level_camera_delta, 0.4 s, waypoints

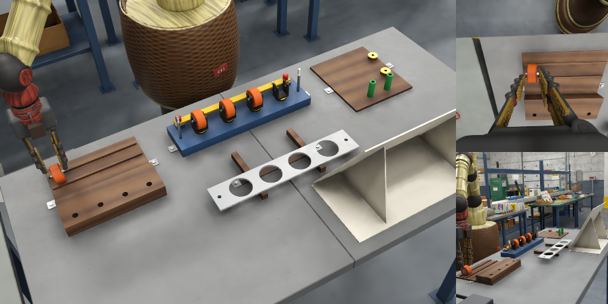R -480 913 829, -1 100 0, 88 0 48, 34. Camera 992, -4 73 68, 100 5 0

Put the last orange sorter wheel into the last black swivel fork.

R500512501500499500500
